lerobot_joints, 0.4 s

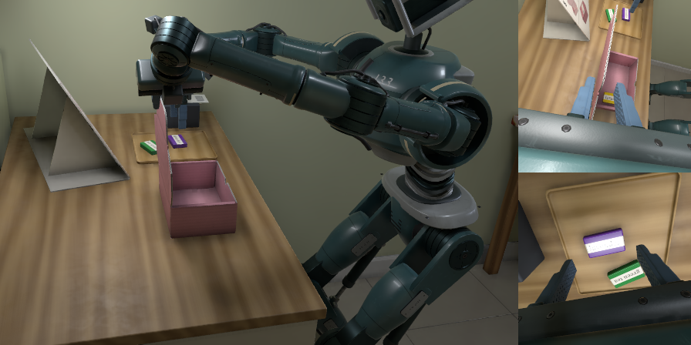R joints 90 60 -87 86 -90 93 -160, 500 -378 881, 0 0 -100, -10 99 0, 85. L joints 109 25 -94 44 -38 89 -64, 596 115 1107, -3 -71 -71, -100 0 4, 28. Torso joints 302. Base. Camera 728 1129 1464, -27 -86 -44, -96 27 7
{"right_j1.pos": 89.5, "right_j2.pos": 60.3, "right_j3.pos": -87.0, "right_j4.pos": 85.8, "right_j5.pos": -90.4, "right_j6.pos": 92.5, "right_j7.pos": -160.4, "right_grip.pos": 77, "left_j1.pos": 109.3, "left_j2.pos": 24.6, "left_j3.pos": -94.0, "left_j4.pos": 43.6, "left_j5.pos": -38.2, "left_j6.pos": 89.4, "left_j7.pos": -63.8, "left_grip.pos": 25, "t1.pos": 301.6, "forward.pos": 0.0, "left.pos": 0.0, "turn_left.pos": 0.0}

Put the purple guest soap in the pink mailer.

{"right_j1.pos": 83.6, "right_j2.pos": 59.9, "right_j3.pos": -88.6, "right_j4.pos": 85.3, "right_j5.pos": -92.9, "right_j6.pos": 85.7, "right_j7.pos": -160.4, "right_grip.pos": 78, "left_j1.pos": 109.3, "left_j2.pos": 24.7, "left_j3.pos": -94.0, "left_j4.pos": 43.6, "left_j5.pos": -38.2, "left_j6.pos": 89.3, "left_j7.pos": -63.8, "left_grip.pos": 25, "t1.pos": 301.6, "forward.pos": -0.1, "left.pos": 0.1, "turn_left.pos": 0.0}
